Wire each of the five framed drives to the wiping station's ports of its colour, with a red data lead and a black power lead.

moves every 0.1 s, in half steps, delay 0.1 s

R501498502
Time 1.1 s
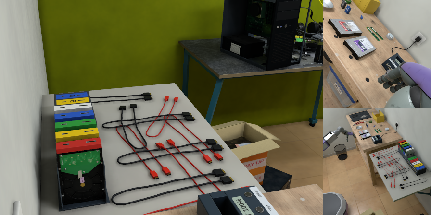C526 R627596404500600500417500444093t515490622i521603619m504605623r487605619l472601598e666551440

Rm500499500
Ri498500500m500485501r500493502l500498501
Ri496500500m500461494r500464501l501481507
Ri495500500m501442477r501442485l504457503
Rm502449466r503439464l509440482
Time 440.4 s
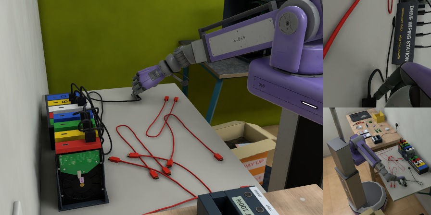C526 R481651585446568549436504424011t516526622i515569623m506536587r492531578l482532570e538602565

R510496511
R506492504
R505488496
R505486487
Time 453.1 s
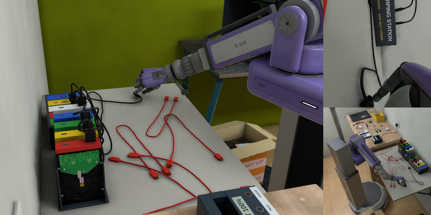C526 R483650585451569553416480450006t516530622i515565623m507536586r491531578l481532570e544606557

R492510493
R493512494
R496510495
hold
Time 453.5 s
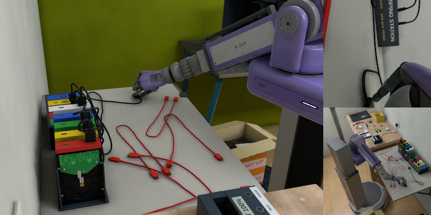C526 R482652584451569553416480450006t516530622i515565623m507536586r491531578l481532570e542608557

Rt500499500
hold
hold
Rt501499500
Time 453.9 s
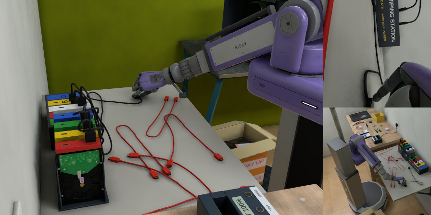C526 R482653584451569553416480450006t515530622i515565623m507536586r491531578l481532570e542608557

R498500501
R496502502
R494502501t501499500
hold
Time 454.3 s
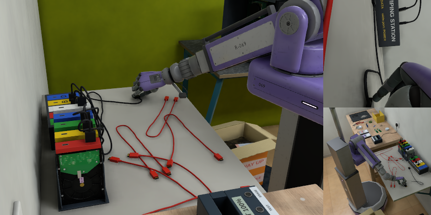C526 R481653584451569553416480450006t514530622i515565623m507536586r491531578l481532570e542608557

R495502498503500496500
R496504497506500490500
R495506498508500485500
R495506498509500482500t503500500
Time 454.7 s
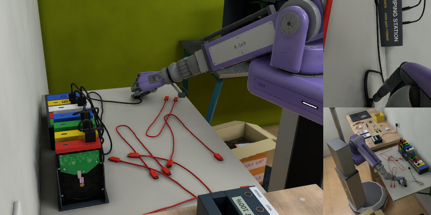C526 R481653584454570555415484449007t513530622i515566623m507536586r491531578l481532570e541608556

R495504498511500481500
R495504498509500482500
R496504497508500485500t504499501i500499500
R497504499507500488500t504500501
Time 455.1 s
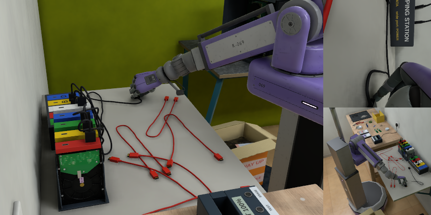C526 R480654584463571560414498449007t513529621i515566623m507536586r491531578l481532570e537605554

R497504499506500493500
Rt505500501
Ri500498500
hold
Rt505501500
Rt503504499i500496499
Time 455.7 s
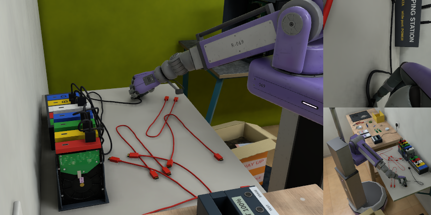C526 R480654583466570562414503449007t514529622i515566623m507536586r491531578l481532570e535604553

R500504500495500504500t502509497i501491498m500499498r500500498l501500499
R501502502494500510500t502515495i502485497m500498496r500499496l502499496
Rt503516494i503483496m500498496
R498502501497500504500m500498496r500499496l502500496
